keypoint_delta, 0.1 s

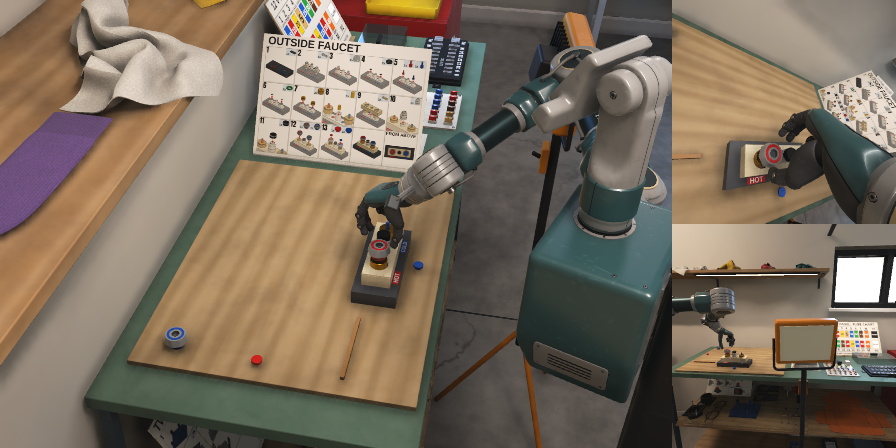R 85 1004 1291, -2 100 3, -74 -3 67, 51, tips 15 14 125, 24 79 125, 6 80 125, -10 40 66, -22 39 59. Base. Camera 1152, 0 60 80, 100 0 0

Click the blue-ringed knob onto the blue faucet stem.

R501500500496500504503501498t500499500i500500500m500500500l501500500 B500502503
